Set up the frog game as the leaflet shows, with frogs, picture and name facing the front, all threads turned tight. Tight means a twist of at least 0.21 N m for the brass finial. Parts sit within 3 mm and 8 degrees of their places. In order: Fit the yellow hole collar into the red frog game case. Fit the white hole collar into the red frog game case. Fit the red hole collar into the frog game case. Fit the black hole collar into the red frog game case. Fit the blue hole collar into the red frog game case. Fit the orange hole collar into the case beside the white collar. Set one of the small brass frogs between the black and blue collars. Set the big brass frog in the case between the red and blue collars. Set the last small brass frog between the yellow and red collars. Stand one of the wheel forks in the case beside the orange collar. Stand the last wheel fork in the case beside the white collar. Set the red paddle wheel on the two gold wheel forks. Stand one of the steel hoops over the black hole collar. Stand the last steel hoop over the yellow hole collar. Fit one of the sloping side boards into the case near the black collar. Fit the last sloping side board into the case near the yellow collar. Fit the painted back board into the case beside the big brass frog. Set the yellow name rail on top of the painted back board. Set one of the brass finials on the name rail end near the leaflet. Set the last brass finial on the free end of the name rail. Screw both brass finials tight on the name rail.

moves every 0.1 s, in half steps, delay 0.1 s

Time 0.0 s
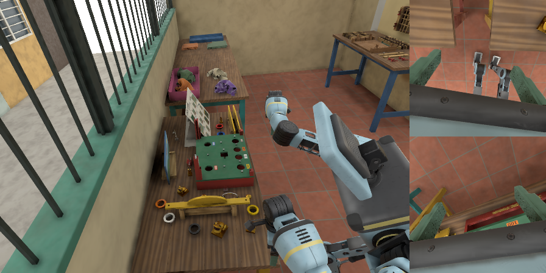C536 R584723564500600500483500401110e580676487 L543715369500600500517500599110e572675298

hold
R502498501
R511492503501502496500
R529482507502506491500
R548472510505512486500
R568460514505516480500e507488511
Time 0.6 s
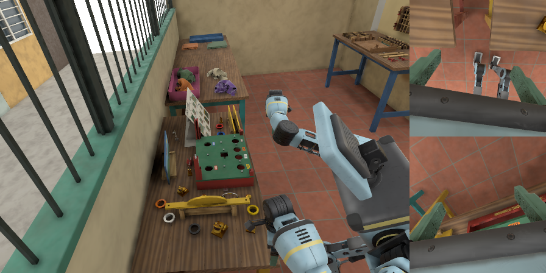C536 R588721565505600501480502402110e580676488 L543715369500600500517500599110e572675298

R582446514506520474500e510484514
R598432512509526469500e511484518
R613422506509530465500e511486518
R623410497509534463500e514482521
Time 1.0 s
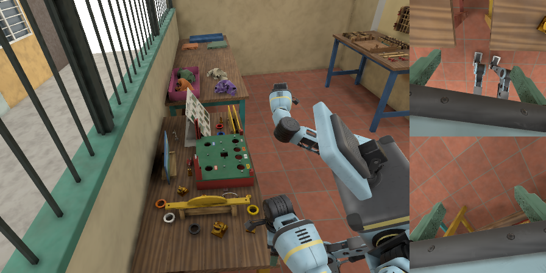C536 R608708567525597504465513407110e582672491 L543715369500600500517500599110e572675298

R630400485510540458500e516478521
R635390471509546456500e516482523
R631382456509548456500e519480524
R623380439507550455500e518480522
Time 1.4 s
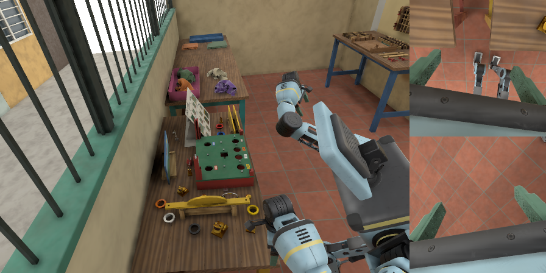C536 R632688564550586499448530420110e585669495 L543715369500600500517500599110e572675298

R613378425505552455500e518482522
R600380416506554457500e519484524
R584388410504552460500e518486522
R565394407503550462500e518486520
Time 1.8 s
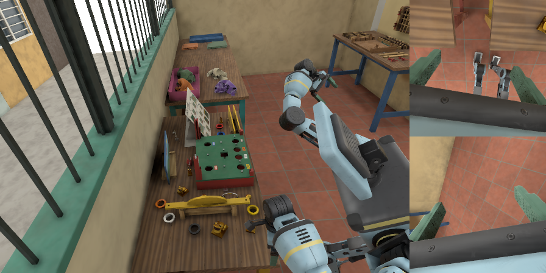C536 R659659546572565476434555449110e590663500 L543715369500600500517500599110e572675298

R549404409501548465500e517488518
R536416414500544469500e517488516
R524428424501540473500e514492515
R514440434500534477500e512494513
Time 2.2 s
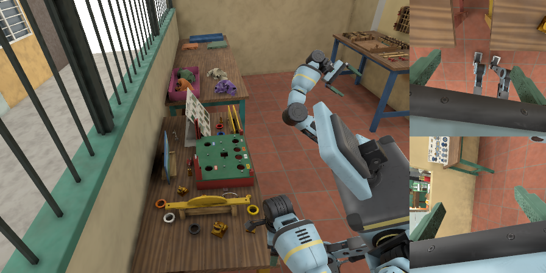C536 R669639527573548452436572473110e594660504 L543715369500600500517500599110e572675298

R507456449497526482500e509496510
R503468464499518488500e506498507
R501482479500510492500e503498505
R500494492499504496500
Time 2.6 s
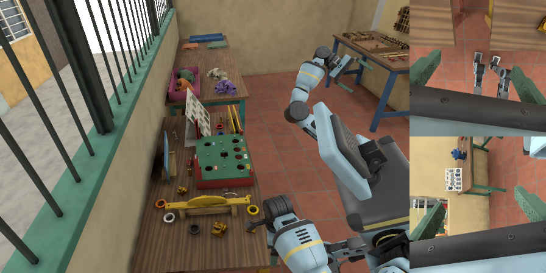C536 R670630517569540439441579484110e595660505 L543715369500600500517500599110e572675298

hold
hold
hold
hold
R501498496498502500500
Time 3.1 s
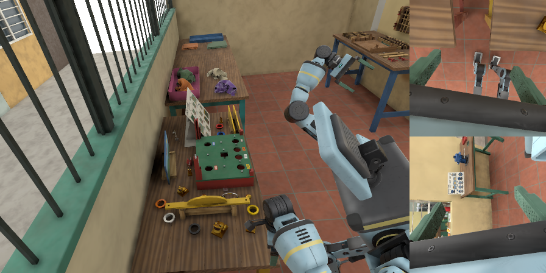C536 R670630516569538439441579484110e595660505 L543715369500600500517500599110e572675298

R503498487499506502500
R506496476497510505500
R507494465495514505500e508502514
R505494455495518505500e509506520
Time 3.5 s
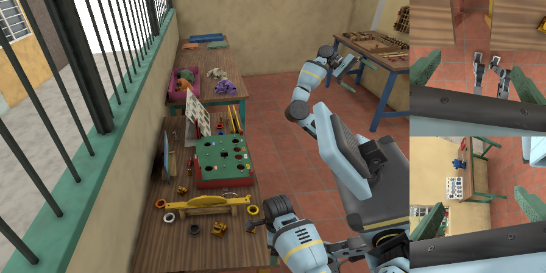C536 R671629512564539434439578486110e596659506 L543715369500600500517500599110e572675298

R503494446494522508500e512504524
R500494436495526512500e515504525
R494494427495530514500e517504527
R484498423494532516500e518506528
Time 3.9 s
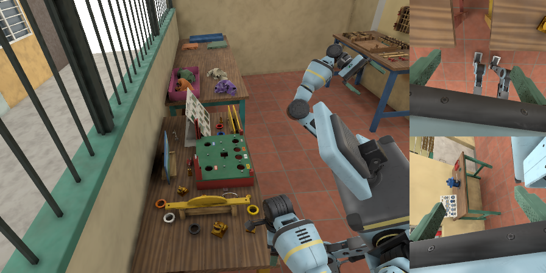C536 R671628498546541421430572496110e600660512 L543715369500600500517500599110e572675298

R475500420495534520500e521508532
R464502418500538523500e524508535
R452508417502540524500e528508538
R438514421505540526500e528512538
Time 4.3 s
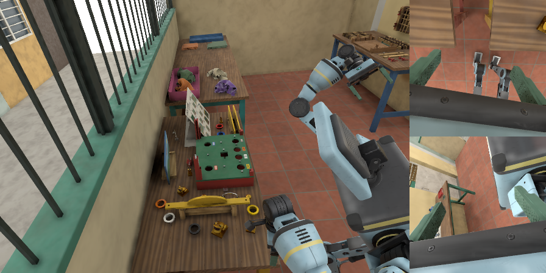C536 R665628482520545413422561513110e603661517 L543715369500600500517500599110e572675298

R424520429509540529500e530514538
R414526440516540529500e535512539
R405534450520540530500e537514540
R398542464526540528500e540518541
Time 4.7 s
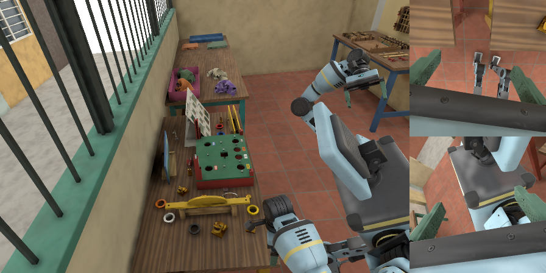C536 R648633467484553417419541542110e609664525 L543715369500600500517500599110e572675298

R392552482531538525500e541518539
R392558497534534520500e541520537
R395560509534532512500e538522534
R400560520531532500500e534520528
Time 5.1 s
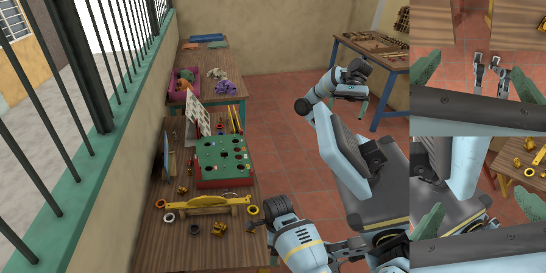C536 R622647464452567443431512572110e620669535 L543715369500600500517500599110e572675298

R405558524522532488500e529520524
R412558527513534480500e524520521
R417560530510534473500e519518516
R424562532507534471500e516518514
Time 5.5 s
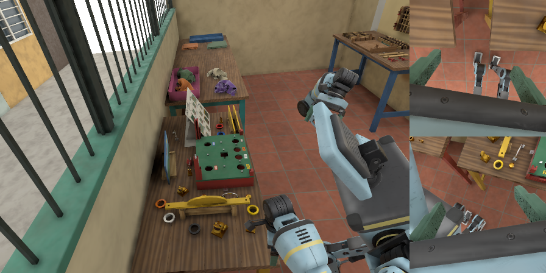C536 R604658469451579463449509586110e624673539 L543715369500600500517500599110e572675298

R429568537505536472500e514520513
R438572541505534472500e514520513
R447574543507532471500e516516512
R453576543508530473500e516518512
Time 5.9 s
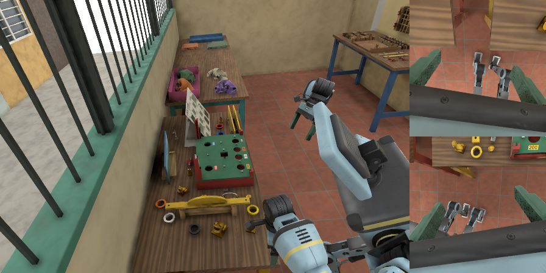C536 R589675479464591480478513597110e628678542 L543715369500600500517500599110e572675298

R462576543506528476500e516520512
R470576545507526478500e515518511
R478572543509522477500e515516511
R486570541507520480500e512516507
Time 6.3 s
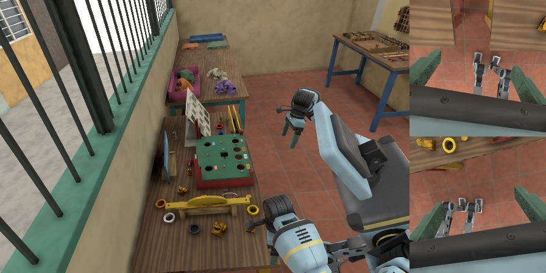C536 R582692488479597490499510600110e631682545 L543715369500600500517500599110e572675298

R491564537508520482500e515514509
R494558534506518482500e512512507
R498552532506514484500e510512506
R501546527505512486500e510512506
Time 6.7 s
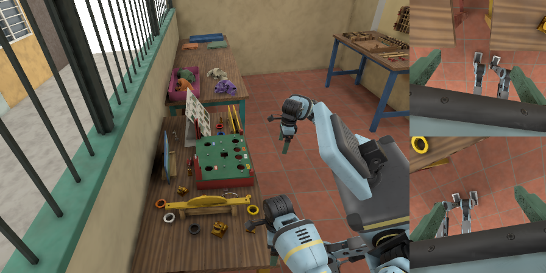C536 R580704495490599496512505599110e633684546 L543715369500600500517500599110e572675298

R502540522503510489500e507510504
R503532518504508491500e507506504
R503524514504506493500
R502516510
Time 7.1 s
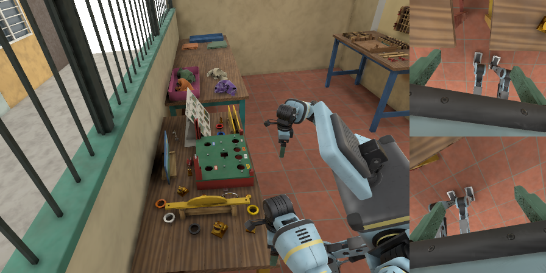C536 R581712500499600499519501598110e635686547 L543715369500600500517500599110e572674298

R501508504501502498500
hold
R500500500
hold
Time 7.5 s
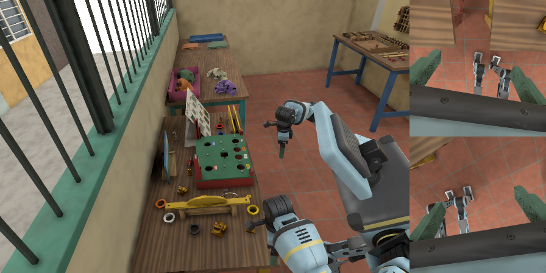C536 R581714500500600500520500598110e635687547 L543715369500600500517500599110e572674298

hold
R485514481500500500461
R469530460
R457542445
R449550437e438496475
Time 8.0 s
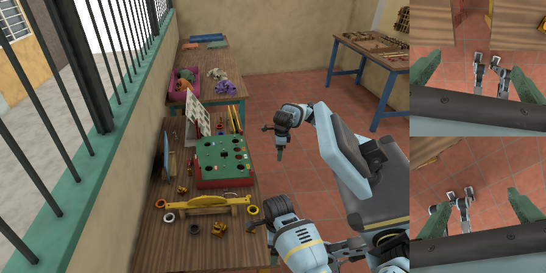C536 R576719493501600500520499598076e627687545 L543715369500600500517500599110e572674298

R445554432
R445554430499502502500
R445554430
R445554430
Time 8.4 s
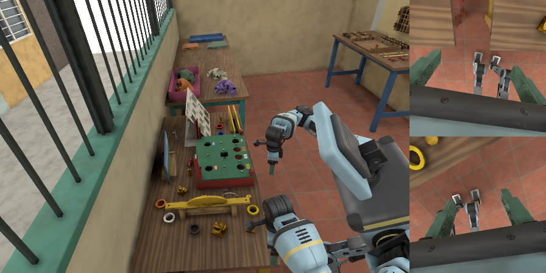C536 R565730480500600500521500598071e616687539 L543715369500600500517500599110e572675298

R445554430
R445554430e435512447
R445554430
R445552432
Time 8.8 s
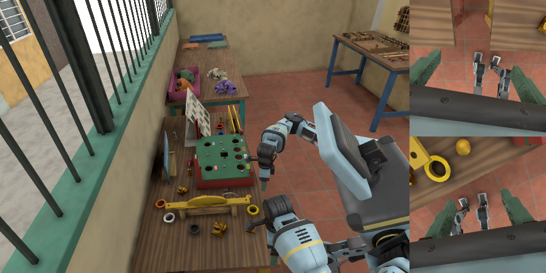C536 R552743463500600500521500598071e597691525 L543715369500600500517500599110e572675298

R448550435
R452546442498502500500
R463536454
R475524467
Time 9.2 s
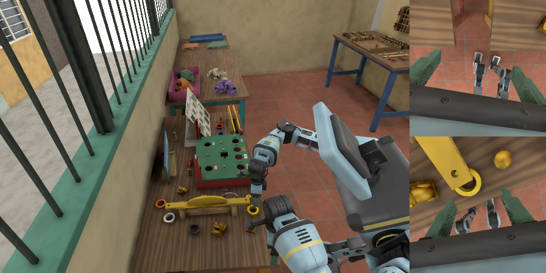C536 R542753450501600499522500598071e587696513 L543715369500600500517500599110e572675298

R488512485500500502500
R495502497
hold
hold
R498520500
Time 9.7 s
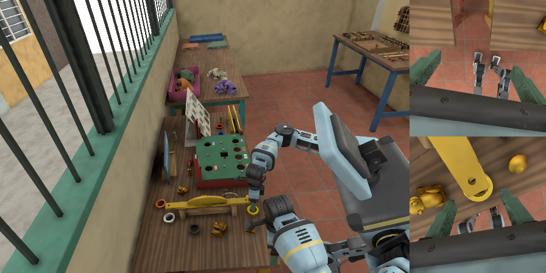C536 R540754448500600500522500598071e585697510 L543715369500600500517500599110e572675298

R496540501
R496544501
R498538500
R500532500
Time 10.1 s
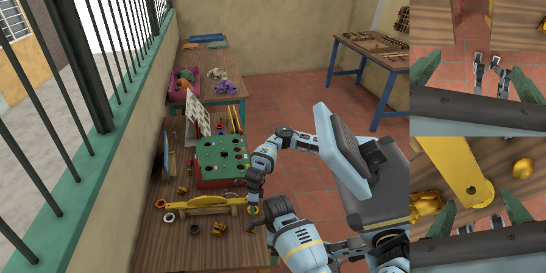C536 R539762449500600500522500598071e585701510 L543715369500600500517500599110e572675298

R500524500
R500512500
hold
hold
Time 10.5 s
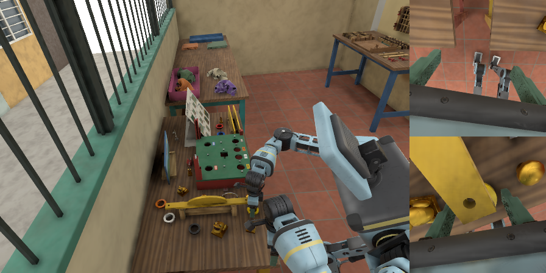C536 R539766449500600500522500598071e585703510 L543715369500600500517500599110e572675298

R500500500498500500460
R500500500498502500460
R500500500500502500460
R500500500500500500490
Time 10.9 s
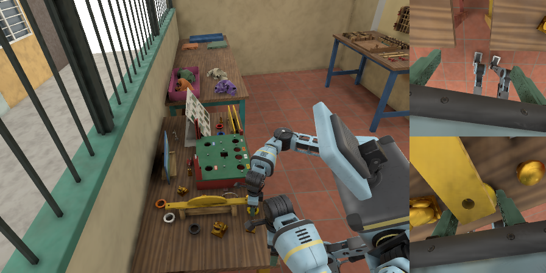C536 R539766449500600499523501597056e585703510 L543715369500600500517500599110e572675298

R500500500500498500490
R506494500500500500490
R515486500e503484505
R521480501
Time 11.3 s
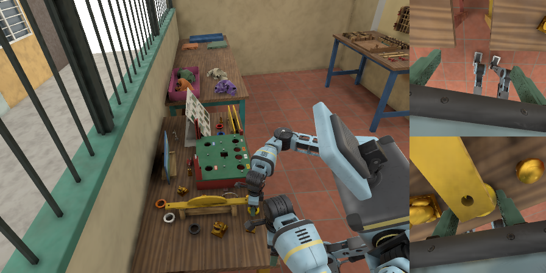C536 R541765449500600499523501597056e585702511 L543715369500600500517500599110e572675298

R525476500
R516460500
R506442500
R502444501
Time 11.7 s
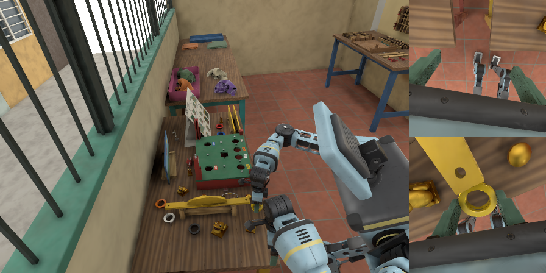C536 R544756449499600499523501597056e587697513 L543715369500600500517500599110e572675298

R500460500
R500480500
hold
hold
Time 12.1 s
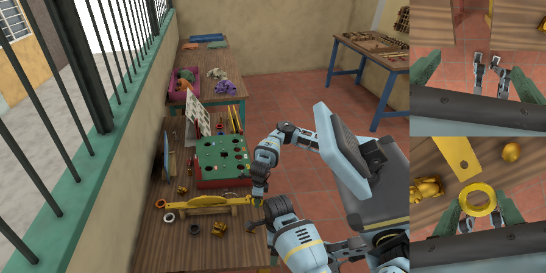C536 R544751449500600499523501597056e587695513 L543715369500600500517500599110e572675298

R500478500
R500456500
R500440500
R500440500
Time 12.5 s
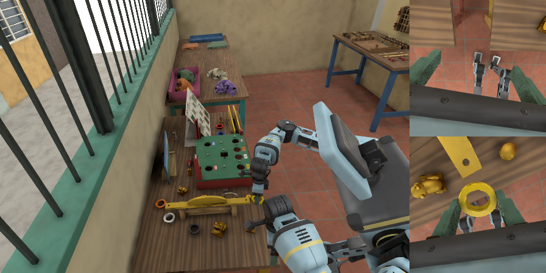C536 R544745449500600499523501597056e587692513 L543715369500600500517500599110e572675298

R500450500
R500466500
R500480500
hold
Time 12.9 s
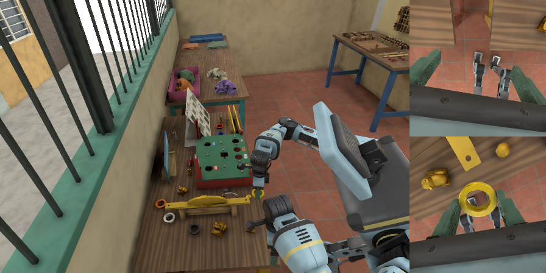C536 R544735449500600499523501597056e588687512 L543715369500600500517500599110e572675298

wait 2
B501499500
B504496499
B509492497
B514487496
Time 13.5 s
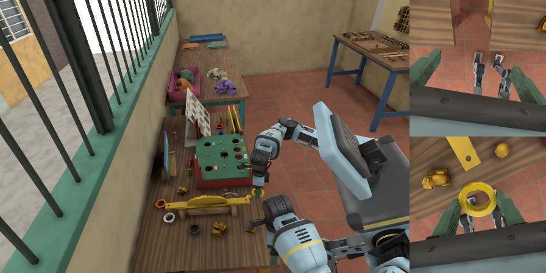C536 R544734450500600499523501597056e587687514 L543715370500600500517500599110e570675300

B519482495
B524478494
B527475493
B530472492
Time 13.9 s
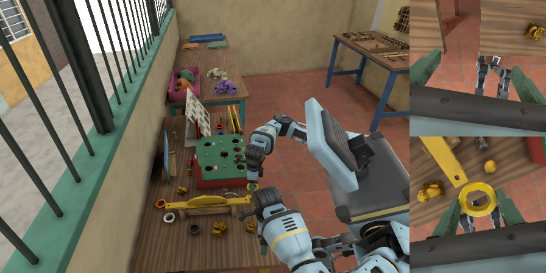C536 R537734462500600499524501597056e581687526 L535715382500600500519500598110e560675313

B533468491
B536466490
B538464489
B539463489
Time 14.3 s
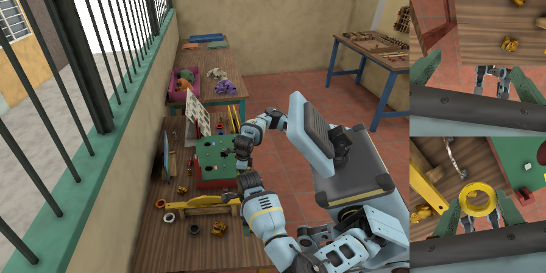C536 R526734482500600499527501596056e572687546 L522715402500600500521500598110e545675333

B539463489
B540463489
B540463489
B539463490
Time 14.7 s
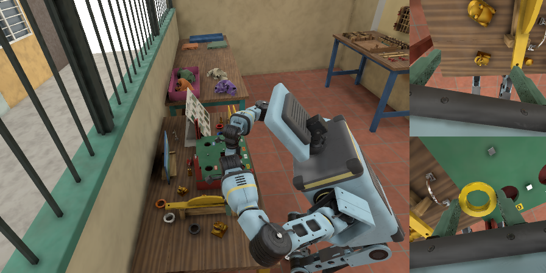C536 R515734506499600499531501595056e562687568 L507715426500600500525500597110e528675356

B537465490
B535467490
B532469491
B529472492
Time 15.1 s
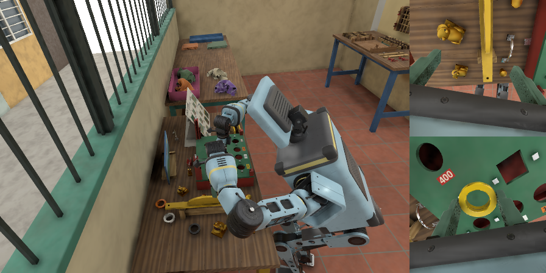C536 R505735528500600499533501594056e554687588 L495715449500600500528500596110e514675378

B526476493
B522480494
B517484495
B513488496
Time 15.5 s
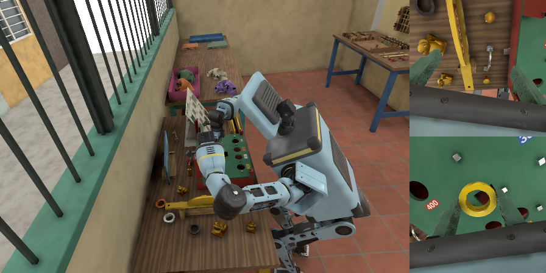C536 R499735542500600499535501594056e550687599 L487715463500600500529500596110e507675389

B508492498
hold
hold
hold
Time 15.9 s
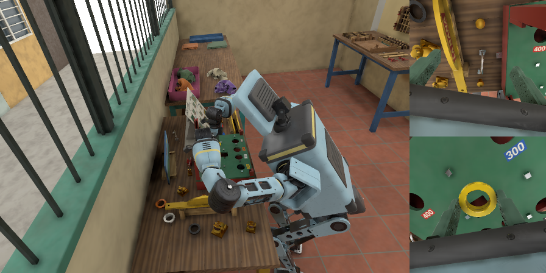C536 R497735548500600499536501593056e549687604 L485715468500600500530500595110e504675394

hold
hold
hold
hold
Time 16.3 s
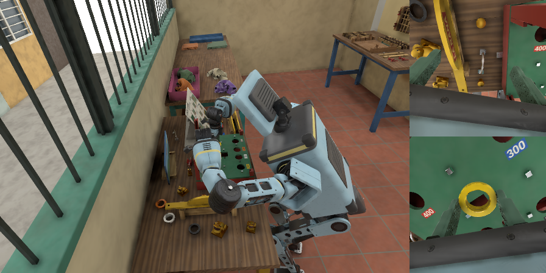C536 R497735547500600499536501593056e549687604 L485715468500600500530500595110e504675394

R518500482500506500500 L480500489500490500461
R538502461500512500500 L459500478500480500500
R552502442500516500500 L442502470500472500500
R563500433500520500500 L434502465500466500500
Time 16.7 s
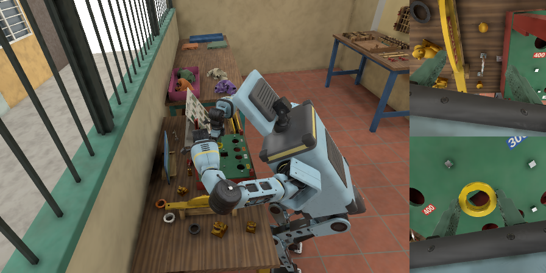C536 R502735542499600499541501591056e548686603 L479715465500600500521500598080e504676393

R568500429502522499500 L428500462500462500500
R568502429499522498500 L428500462500462500500
R569502426499522498500e479480465 L426500461498462501500e497498508
R568502429499522498500e479478459 L426500463498464501500e497494510
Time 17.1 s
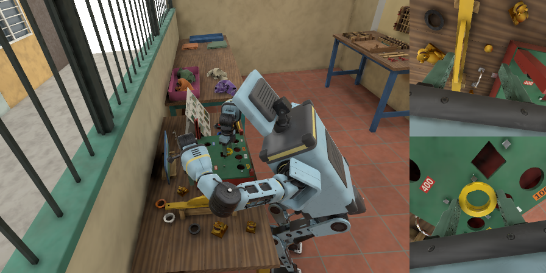C536 R517735526499600499556501583056e544683597 L463715457501600500492500600071e503677393

R563510433499520498500e477484453 L426498463501464502500
R554518443499518498500 L426500463501464502500
R535528464500512500500 L428502462498464501500
R515532483500506500500 L429504464498464501500
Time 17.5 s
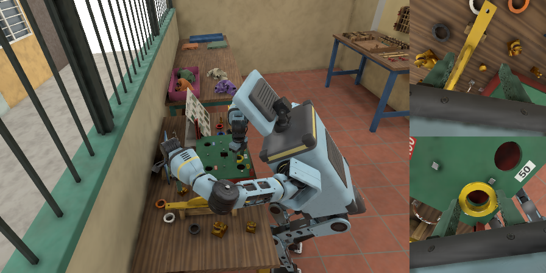C536 R529737513500600500566500575056e540681589 L449715450501600500468500595071e502677396

R505522496 L438516471499462503500
L449534476501462502500
R500500500 L466558481501464502500
L481580491498464501500
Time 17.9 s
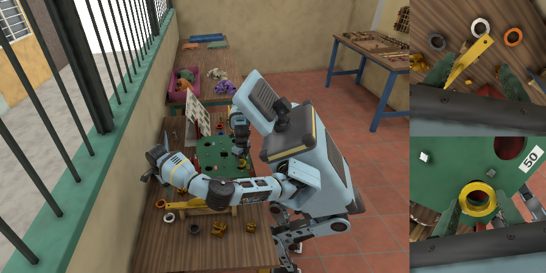C536 R531742511500600500568500573056e539683588 L435720442501600500440500580071e499681401

L492594497498464501500
L497602499501464502500
L500602500501466502500e497534488
L500592500500468500500
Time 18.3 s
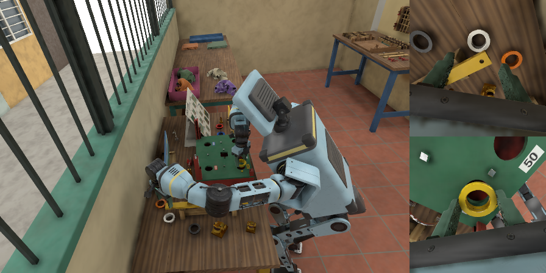C536 R531742511500600500568500573056e539683587 L433738442500600500423500563071e498687399

L501570502500474500500
L502550499500484500500
L502524499501492502500
hold
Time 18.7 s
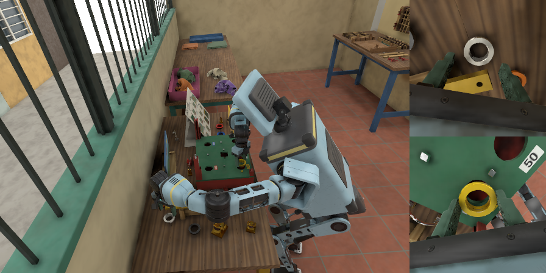C536 R531742511500600500568500573056e539682587 L433755442500600500412500547071e497693398

hold
hold
R499510498
R499520498
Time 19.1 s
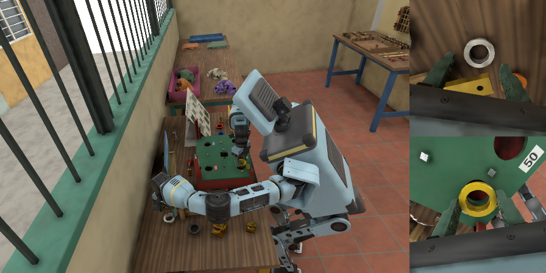C536 R531742511500600500568500573056e539683587 L433755442500600500411500546071e497693398

R499520498
R500516500498500501500
R500514500
R500514500
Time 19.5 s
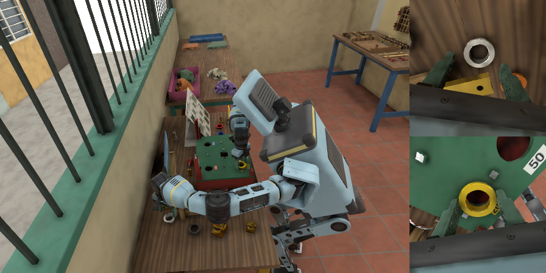C536 R531746511500600499568500573056e538685587 L433755442500600500411500546071e497693398

R500514500
R500514500
hold
hold
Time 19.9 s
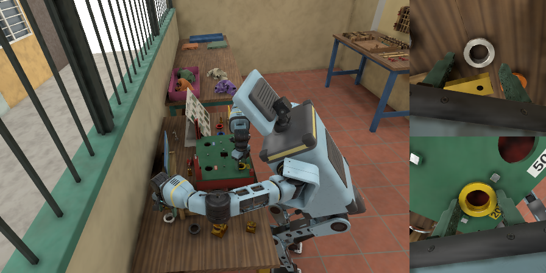C536 R531748511500600499568501573056e538686587 L433755442500600500411500546071e497693398

hold
R500502500
R500500500500500500510
hold
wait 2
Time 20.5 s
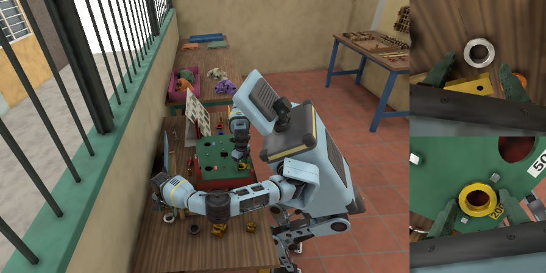C536 R531748511500600499568501573066e538686587 L433755442500600500411500546071e497693398

R500498500 L498504501
R500488500 L498518501
R500476500 L496534502
R500476500 L497538499
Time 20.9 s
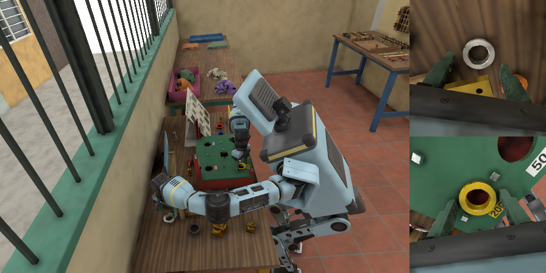C536 R531746511500600499568501573066e538685588 L433759442500600500411500546071e497695399

R500482500 L499534498
R500488500 L500528500
L500524500
R500500500 L500514500
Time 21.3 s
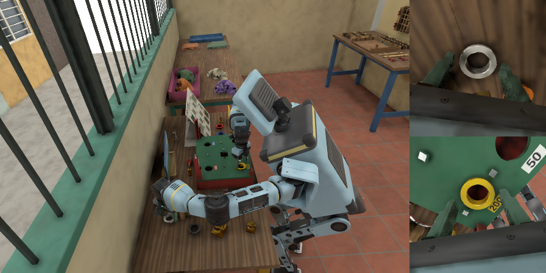C536 R531743511500600499568501573066e538684588 L433765442500600500411500546071e497698399

hold
hold
L500500500500502500460
L500500500500502500460
